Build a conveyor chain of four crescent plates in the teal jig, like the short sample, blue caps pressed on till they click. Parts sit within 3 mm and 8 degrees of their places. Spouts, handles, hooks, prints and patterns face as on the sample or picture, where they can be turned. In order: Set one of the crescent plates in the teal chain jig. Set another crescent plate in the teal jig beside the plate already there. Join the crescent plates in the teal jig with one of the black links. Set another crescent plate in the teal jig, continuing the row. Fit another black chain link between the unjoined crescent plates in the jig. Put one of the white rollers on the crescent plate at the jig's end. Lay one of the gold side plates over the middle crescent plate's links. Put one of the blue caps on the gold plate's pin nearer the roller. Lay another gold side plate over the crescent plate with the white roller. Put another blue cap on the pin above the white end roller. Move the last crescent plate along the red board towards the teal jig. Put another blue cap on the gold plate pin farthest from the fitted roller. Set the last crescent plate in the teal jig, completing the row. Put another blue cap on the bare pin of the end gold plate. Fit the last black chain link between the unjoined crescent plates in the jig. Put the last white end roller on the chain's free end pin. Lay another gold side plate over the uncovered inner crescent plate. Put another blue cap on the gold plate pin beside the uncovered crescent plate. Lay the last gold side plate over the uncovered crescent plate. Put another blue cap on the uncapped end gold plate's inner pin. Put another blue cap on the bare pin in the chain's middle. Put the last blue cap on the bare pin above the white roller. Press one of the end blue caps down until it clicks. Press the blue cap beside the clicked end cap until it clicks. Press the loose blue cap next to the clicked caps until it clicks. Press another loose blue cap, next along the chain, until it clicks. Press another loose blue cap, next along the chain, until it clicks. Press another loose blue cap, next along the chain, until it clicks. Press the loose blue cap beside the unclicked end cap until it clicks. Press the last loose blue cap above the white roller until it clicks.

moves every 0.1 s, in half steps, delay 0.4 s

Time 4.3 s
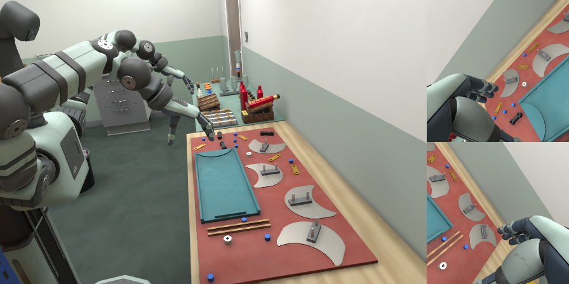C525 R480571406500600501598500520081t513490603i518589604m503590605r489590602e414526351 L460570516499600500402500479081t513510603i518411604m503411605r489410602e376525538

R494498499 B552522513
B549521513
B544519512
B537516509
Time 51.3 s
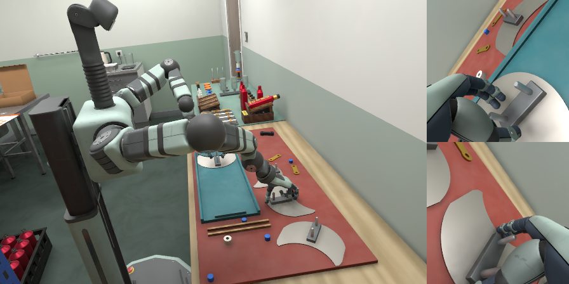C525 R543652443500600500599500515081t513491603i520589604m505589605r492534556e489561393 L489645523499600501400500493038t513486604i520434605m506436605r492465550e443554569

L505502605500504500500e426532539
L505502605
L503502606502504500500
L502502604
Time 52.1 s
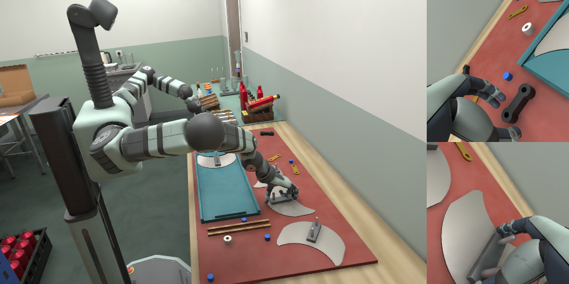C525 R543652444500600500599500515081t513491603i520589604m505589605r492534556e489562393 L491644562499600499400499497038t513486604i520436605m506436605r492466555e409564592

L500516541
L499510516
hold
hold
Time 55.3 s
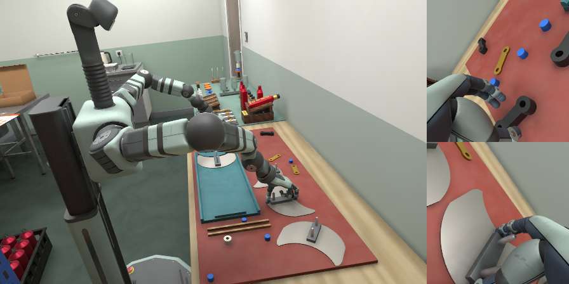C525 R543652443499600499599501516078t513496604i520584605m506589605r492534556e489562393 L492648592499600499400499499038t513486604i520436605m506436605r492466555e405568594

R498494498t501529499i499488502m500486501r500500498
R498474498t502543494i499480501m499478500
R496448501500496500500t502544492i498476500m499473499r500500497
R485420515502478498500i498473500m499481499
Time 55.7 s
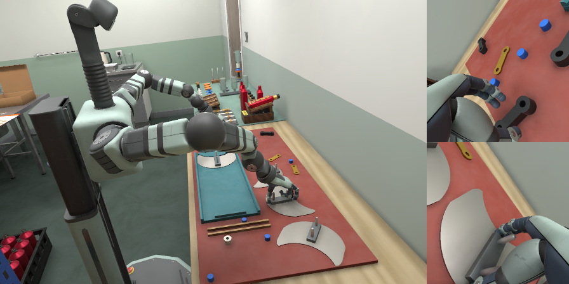C525 R543652443499600499599501516077t513496605i520581605m506589605r492534556e489561393 L492648592499600499400499499038t513486604i520436605m506436605r492466555e405568594

R465404531502458498500i498473500m500482499r500500498
R444424548502444498500r500500498e476474472
R429454563502440498500e487488484
R420478571500438500500t504542492r500500498e498496498
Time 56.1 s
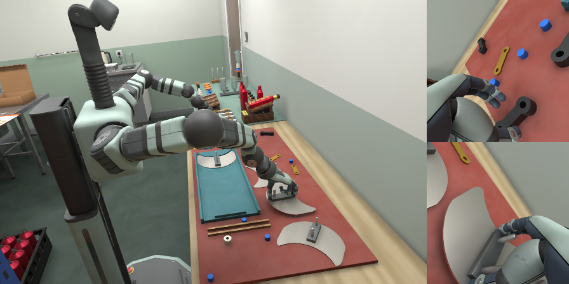C525 R542647443498600499598502518068t512502605i520582605m505583606r492534553e488559392 L493648592499600499400499499038t513486604i520436605m506436605r492466555e405568594

R419482575500438500500e502494510
R417486574502440500500r500501498e505494517
R416484572502440500500
R418484569502440500500
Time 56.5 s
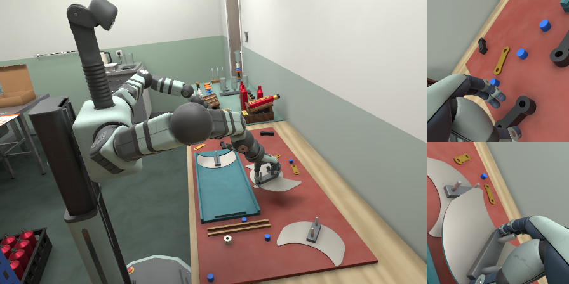C525 R532635453499600499586501551068t512502605i520582605m506583606r492534551e483553387 L492648592499600499400499499038t513486604i520436605m506436605r492466555e404568594

R418486571502438502500r500501498
R416488572502438502500
R420496569502440500500
R432522558502444500500
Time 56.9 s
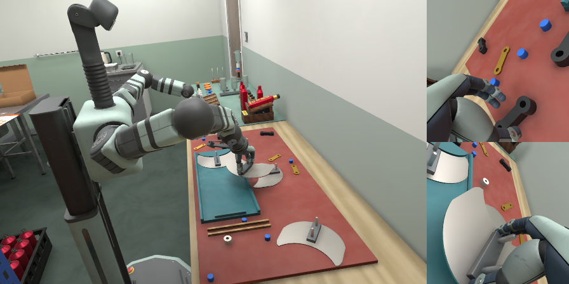C525 R513633471500600499551501586068t512502605i520582605m506583606r492535549e484551390 L492648592499600499400499499038t513486604i520436605m506436605r492466555e405568594

R449548543502450502500
R472554522500470502500e526546536
R489544506e518538519
R499520496502500500500e507518505
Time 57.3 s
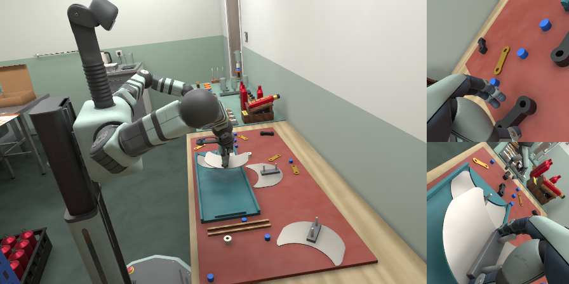C525 R497632486500600499508501600068t512502605i520582605m506583606r492536547e487549400 L492648592499600499400499499038t513486604i520436605m506436605r492466555e405568594

Re500502502
R497494496
hold
R498496498502500500500
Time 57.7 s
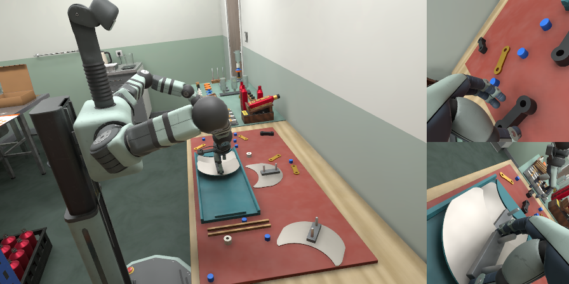C525 R492644491499600499489501599068t512502605i520582605m506583606r492536547e492556408 L493648592499600499400499499038t513486604i520436605m506436605r492466555e405568594

R499504496505502493500
R498512492506502489500
R498512492505502493500
R499508496
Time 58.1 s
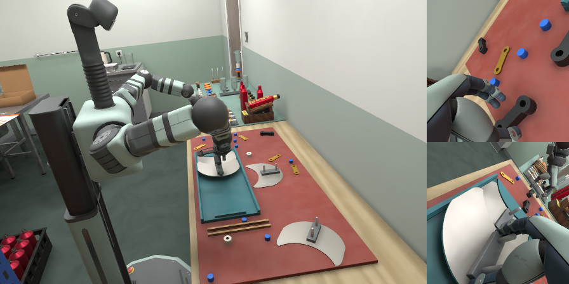C525 R492644490499600499489501599068t512502605i520582605m506583606r492536547e492557408 L492648592499600499400499499038t513486604i520436605m506436605r492466555e405568594

R498504502
R497502505
R497498505
hold
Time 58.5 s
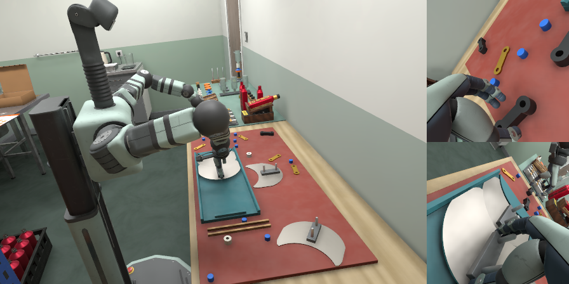C525 R492647490504600502491499600068t512502605i520582605m506583606r492536547e492559407 L492648592499600499400499499038t513486604i520436605m506436605r492466555e405568594

R498494500
R498494498
hold
hold
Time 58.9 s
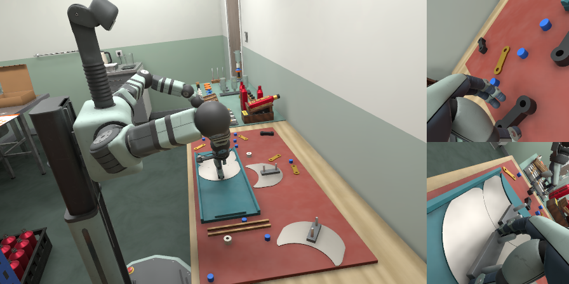C525 R492649491504600502491499600068t512502605i520582605m506583606r492536547e493560409 L492648592499600499400499499038t513486604i520436605m506436605r492466555e405568594

R498498498t502522499i499486501m499491500 L498510498t500497500i500503500m500503500
Rt499500500i500499500m500499500 L498520500t500494500i500506500m500507500
R497498496500500500500t500499500i500501500m500501500 L498520500t500491500i500509500m500509500
R499498496i500501500 L498514498t500489500i500511500m500511500
Ri500501500m500501500 Lt500490500i500510500m500510500
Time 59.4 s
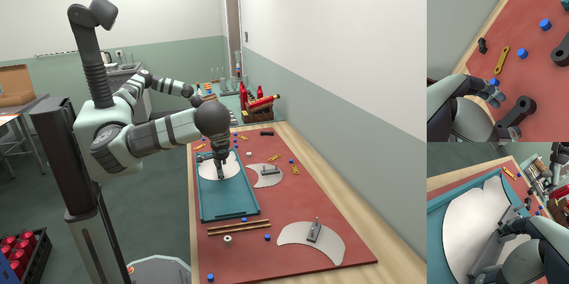C525 R492649491504600502491499600068t512502605i520582605m506583606r492536547e493560409 L492648592499600499400499499037t513486604i520436605m506436605r492466555e405568594

Rt500500501i500501500m500501500 Lt500492500i500504500m500505500
R499498496i500501500m500502500 Lt500501500i500504500m500501500
R500494498 Lt500497499i499503499m499503499
R508478498 Lt501490496i498506498m499506497r500500498
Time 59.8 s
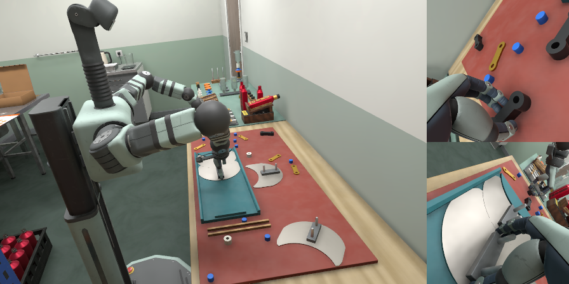C525 R492649491504600502491499600073t512499605i520584605m506584606r492536547e493560409 L492652592499600499400499499016t513476604i520446605m506447605r492466555e406569594

R524466497m500499500 Lt502484494i498506497m499508496
R552466496500500502500t500498500r500499502 Lr500500497
R578474494498500502500t500496499r500499504 L499494496t501485495i499508497m500508497
R595484495498500502500r500499504 L499476496r500500498
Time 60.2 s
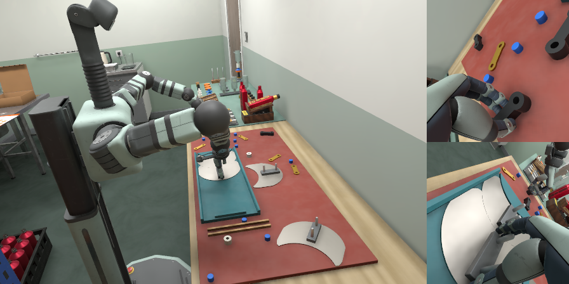C525 R492648491504600502491499600075t512498606i520586605m506586606r492536547e493560409 L492652592499600499400499499012t513475604i520450605m506449605r492466555e406570594

R601488496498500502500t500497499r500499505 L499454494r500500498e490490500
R603490494499500504500r500499505 L499436474i499508498r500500498e487482498
R599492494 L498428449500498500500e493478497
R595494495500502502500 L496444421500496500500r500500498
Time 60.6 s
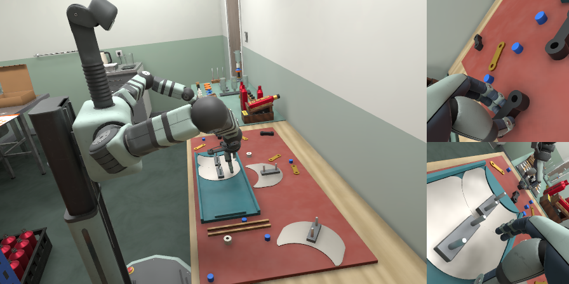C525 R506642491503600501491499600077t512496605i520585605m506585606r492535550e492556408 L492652592499600499400499499010t513472604i519450605m505451605r492466552e406569594

R587496495500502502500t501499500 L497470403500496500500
R564504495 L497488394500496502500
R542510498500500500500 L497490393500496502500r500499499
R520508498 L496490391500496500500
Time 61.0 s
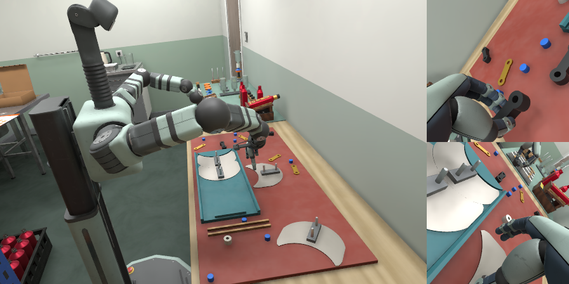C525 R528640490501600500491500600079t512494604i520585605m506585606r492534555e493559414 L492639585500600499400500498010t513473604i520450605m506451605r492466550e403566594

L496490391500496500500
L495492393500496500500
R497498496 L495492393500496500500r500499499e578468454
L497492393500496500500e584468442
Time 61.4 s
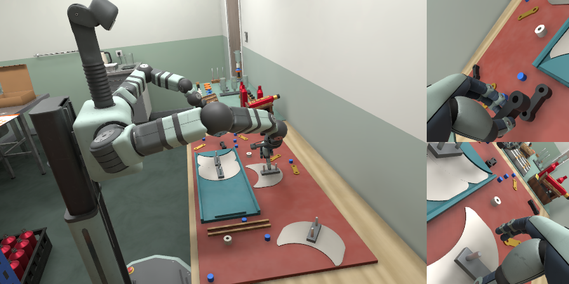C525 R539641489499600500491500600080t513493604i520585605m506585606r492534555e495565422 L492636566499600500400499495010t513473604i520450605m506451605r492466549e408561591

L497492393498496500500e585464428
L497492393498494500500e585464416
L497490393500494500500e581466404
L496492399e570472400
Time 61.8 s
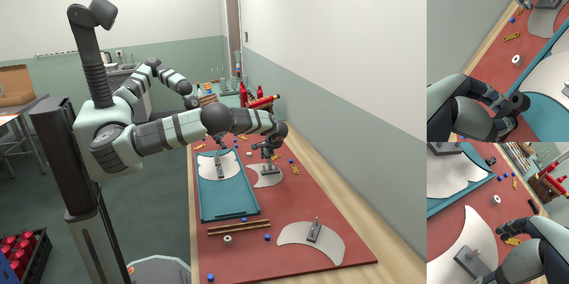C525 R540641489500600500491500600080t513493604i520585605m506585606r492534555e495565422 L491635541499600500400499492009t513473604i520450605m506451605r492465548e423553584

L496494409500496500500e557480407
L496496429
L496500452
L497500476
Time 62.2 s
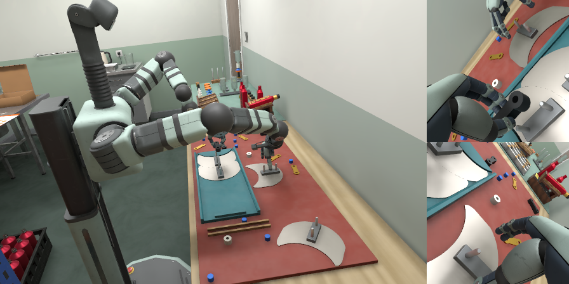C525 R540641489500600500491500600080t513493604i520585605m506585606r492534555e495565422 L491633521499600500401499489009t513473604i520450605m506451605r492464547e440545566

hold
hold
hold
hold
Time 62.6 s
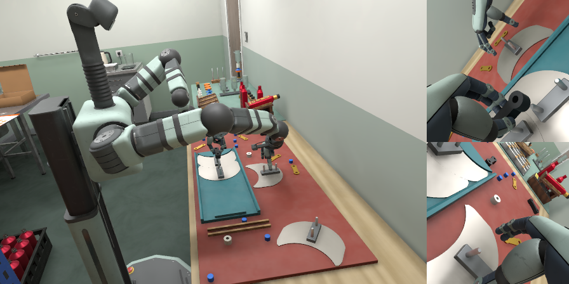C525 R540641489500600500491500600080t513493604i520585605m506585606r492534555e495565422 L490633505499600500401499487009t513473604i520450605m506451605r492464547e449542550

hold
hold
L496500503t500486495r500499500
hold
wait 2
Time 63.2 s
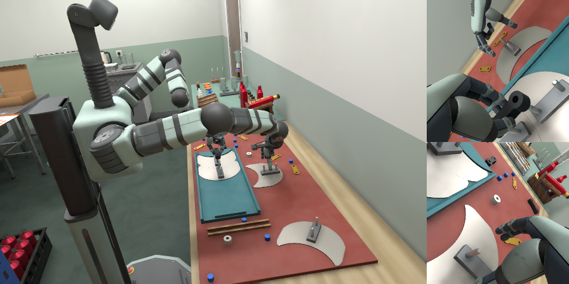C525 R540641489500600500491500600080t513493604i520585605m506585606r492534555e495565422 L490633505499600500401499487009t513473604i520450605m506451605r492464547e450542549

L498508498499500496500
L498518498500502490500
L498520500
L498516500
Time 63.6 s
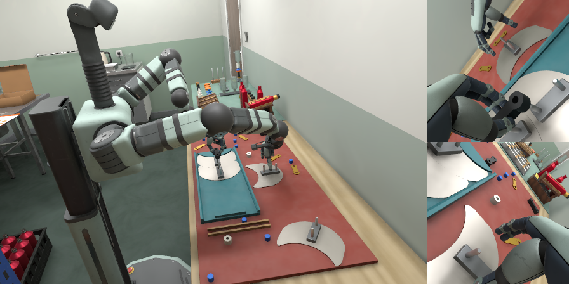C525 R540641489500600500491500600080t513493604i520585605m506585606r492534555e495565422 L490633505499600500401499487009t512473604i520451605m506451605r492464547e449542549

hold
hold
hold
L498504500500498500500
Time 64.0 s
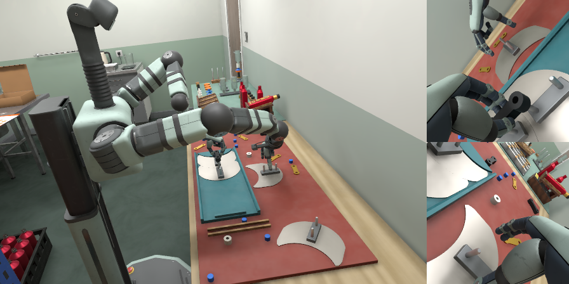C525 R540641489500600500491500600080t513493604i520585605m506585606r492534555e495565422 L490636505503600500401503488009t512473604i520451605m506451605r492464547e451544548

L498512500498496498500
L498524500
L498532500500500500500
L498530500
L498524500
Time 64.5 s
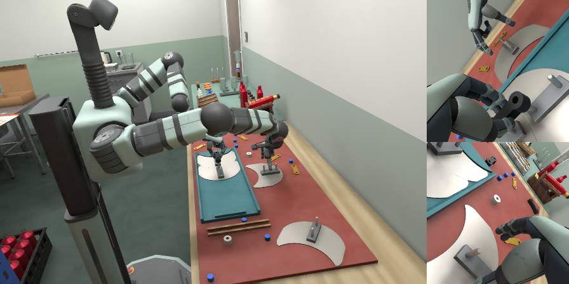C525 R540641489500600500491500600080t513493604i520585605m506585606r492534555e495565422 L490638505503600500401503488009t512473604i520451605m506451605r492464547e452545548

L498514498
hold
hold
hold
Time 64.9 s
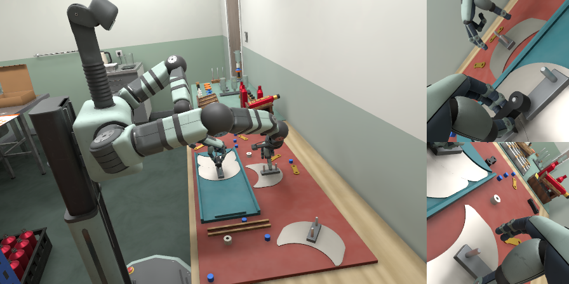C525 R540641489500600500491500600080t513493604i520585605m506585606r492534555e495565422 L490643505503600500401503487009t512473604i520451605m506451605r492464547e455549547

R498502500t500504500i500495500m500498499 Lt500493498i500504499m499504498
R500506502t500507500i500491500m500494499 Lt500499500i500501500m500501500
R500506502500498500500t500510500i500489500m500491500 Lt500501500i500499500m500499500
R498504500t500510500i500490500m500490500
